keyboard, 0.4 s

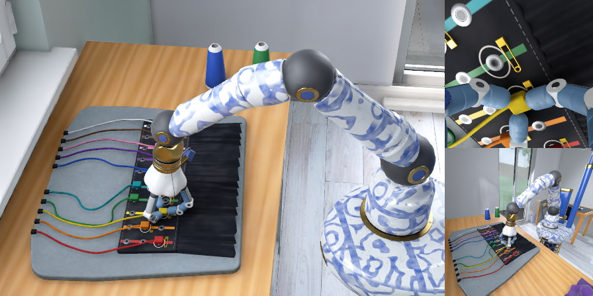R -154 1215 1152, -12 99 0, 45 5 -89, 18, tips 0 -17 132, 14 8 132, -15 9 132. Camera 1245, -1 66 75, 100 2 0

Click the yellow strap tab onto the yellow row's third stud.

> r6 w1 z5 thumb 0 -13 6 index 15 9 9 middle -17 9 10
